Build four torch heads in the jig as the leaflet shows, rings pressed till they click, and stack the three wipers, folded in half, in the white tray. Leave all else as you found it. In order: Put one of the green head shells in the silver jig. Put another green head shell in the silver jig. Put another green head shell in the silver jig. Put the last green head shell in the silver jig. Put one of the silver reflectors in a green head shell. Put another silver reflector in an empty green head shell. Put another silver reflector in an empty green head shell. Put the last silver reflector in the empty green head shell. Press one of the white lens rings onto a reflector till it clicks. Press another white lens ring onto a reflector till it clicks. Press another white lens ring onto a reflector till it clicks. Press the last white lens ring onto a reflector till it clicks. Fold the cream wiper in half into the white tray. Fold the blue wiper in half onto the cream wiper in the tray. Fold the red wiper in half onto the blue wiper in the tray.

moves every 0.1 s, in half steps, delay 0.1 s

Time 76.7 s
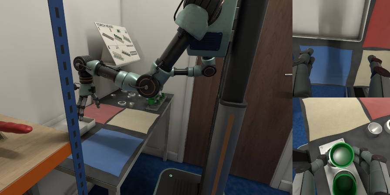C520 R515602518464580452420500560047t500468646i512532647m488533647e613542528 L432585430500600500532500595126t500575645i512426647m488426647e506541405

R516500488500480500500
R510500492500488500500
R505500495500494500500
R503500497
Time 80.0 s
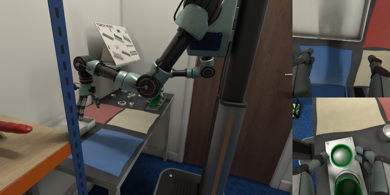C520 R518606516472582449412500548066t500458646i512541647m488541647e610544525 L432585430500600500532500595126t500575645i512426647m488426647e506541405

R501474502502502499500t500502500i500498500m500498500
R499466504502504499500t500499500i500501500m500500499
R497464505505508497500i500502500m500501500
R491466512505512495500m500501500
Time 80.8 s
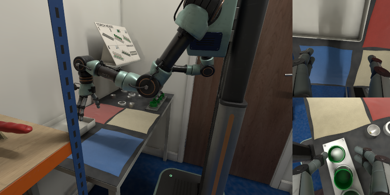C520 R514596520470585458420502560063t500459646i512540647m488540646e610543529 L432585430500600500532500595126t500575645i512426647m488426647e506541405

R473492524505530495500
R473492522503530495500
R473494524504532493500
R473494524506532493500
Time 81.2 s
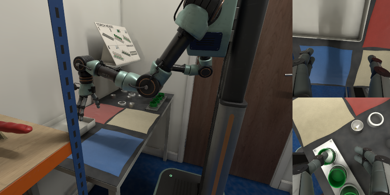C520 R508594526465588468437502577063t500459646i512540647m488540646e607544529 L432585430500600500532500595126t500575645i512426647m488426647e506541405

R473492524505532495500
R473492524505532495500
R473492524506530493500
R473492522504530493500
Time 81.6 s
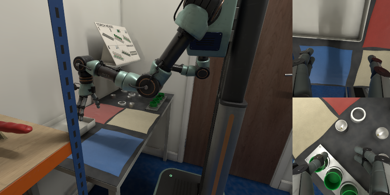C520 R501593532462591480457502590063t500459646i512540647m488540646e601547526 L432585430500600500532500595126t500575645i512426647m488426647e506541405

R473494522503532495500
R473498524503530495500
R473500524502530492500
R475502522502530492500
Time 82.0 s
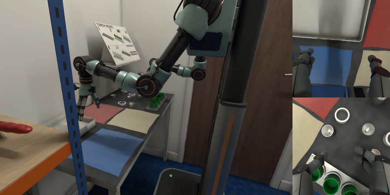C520 R495592537463593491479501598063t500459646i512540647m488540646e593549522 L432585430500600500532500595126t500575645i512426647m488426647e506541405

R477504523502532492500
R477506525500532492500
R477508525500530492500
R477508525500530492500
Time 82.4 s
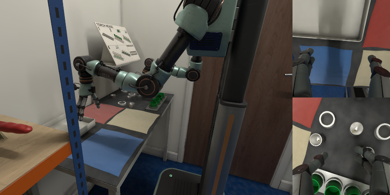C520 R489594543468595499503502600063t500459646i512540647m488540646e583550520 L432585430500600500532500595126t500575645i512426647m488426647e506541405

R477506525500530492500
R477506525500530492500
R477508523500526494500
R474512520499522496500
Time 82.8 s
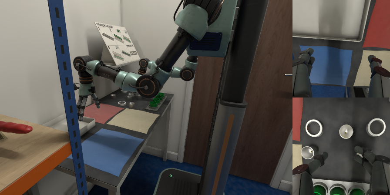C520 R484596549475597506526501597063t500459646i512540647m488540646e574550520 L432585430500600500532500595126t500575645i512426647m488426647e506541405

R473514517501516496500
R471516515501512498500
R474516512
R477514508
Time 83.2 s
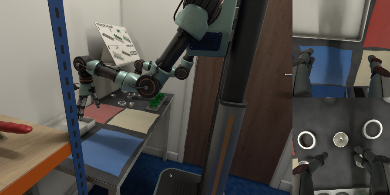C520 R478599553479597508538500592063t500459646i512540647m488540646e565548521 L432585430500600500532500595126t500575645i512426647m488426647e507541405

R484508504
R493504502
hold
R500498500
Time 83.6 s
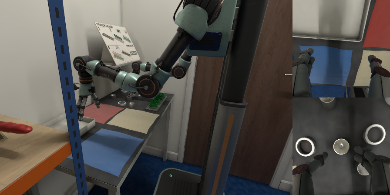C520 R474602554479597508539501592063t500459646i512540647m488540646e561547522 L432585430500600500532500595126t500575645i512426647m488426647e507541405

hold
hold
R500500500
R500504500
R498510501
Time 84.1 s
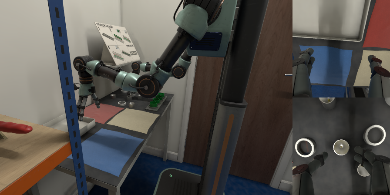C520 R473602554479597508539500592063t500459646i512540647m488540646e561547522 L432585430500600500532500595126t500575645i512426647m488426647e507541405

R495514503
R491518504
R491522504
R491518504
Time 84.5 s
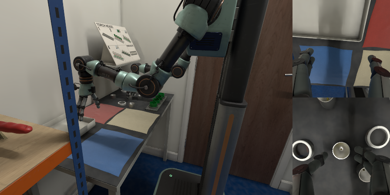C520 R472607555479597508539501592063t500459646i512540647m488540646e559546522 L432585430500600500532500595126t500575645i512426647m488426647e507541405

R495512503
R498508501
R500504500
R500500500
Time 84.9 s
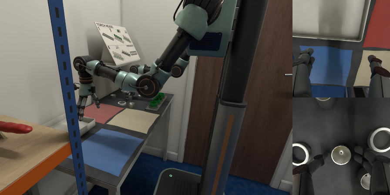C520 R470609556479597508539500592063t500459646i512540647m488540646e557545522 L432585430500600500532500595126t500575645i512426647m488426647e507541405

hold
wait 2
Rt500505500i500495500m500495500
hold
Rt500505500i500495500m500495500
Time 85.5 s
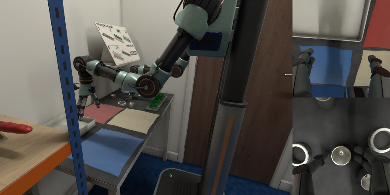C520 R470610556479597508539500592060t500461646i512538647m488538646e557545522 L432585430500600500532500595126t500575645i512426647m488426647e507541405

Rt500505500i500495500m500495500
Rt500505500i500495500m500495500
Rt500505500i500495500m500495500
Rt500505500i500495500m500495500
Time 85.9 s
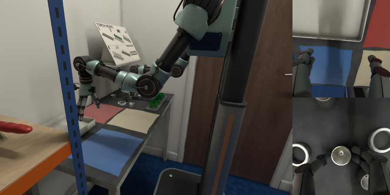C520 R470610556479597508539500592048t500467646i512532647m488533647e557545522 L432585430500600500532500595126t500575645i512426647m488426647e507541405

Rt500505500i500495500m500495500
Rt500506500i500495500m500495500
Rt500506500i500495500m500495500
Rt500500499i500495500m500501500
Rt500504498i500498499m500498499
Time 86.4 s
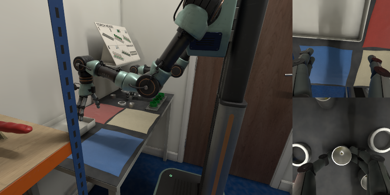C520 R470610556479597508539500592039t500472646i512527647m488528647e557545522 L432585430500600500532500595126t500575645i512426647m488426647e507541405

Rt500507498i500496499m500495499
Rt500509498m500494499
Ri500495499
Rt500507499
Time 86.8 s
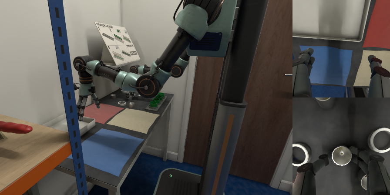C520 R470610556479597508539500592038t500473645i512527647m488528647e557545522 L432585430500600500532500595126t500575645i512426647m488426647e507541405

hold
hold
R502496499
R505492497
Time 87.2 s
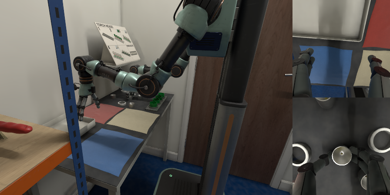C520 R470610556479597508539500592038t500473646i512527647m488528647e557545522 L432585430500600500532500595126t500575645i512426647m488426647e507541405

R510486494
R517478490500498500500
R527472484501496498500
R532468480500494500500
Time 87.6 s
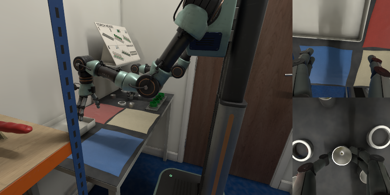C520 R473606554479597508538500593038t500473646i512527647m488528647e559546522 L432585430500600500532500595126t500575645i512426647m488426647e507541405

R538468475500490500500
R540470474500484500500
R536478473500480500500
R533484471500476500500
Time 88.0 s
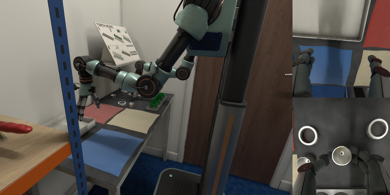C520 R481600549478597507529500596038t500473646i512527647m488528647e567549519 L432585430500600500532500595126t500575645i512426647m488426647e507541405

R528488472500472500500
R528492474500470500500
R528494474498470499500
R526494474498468499500
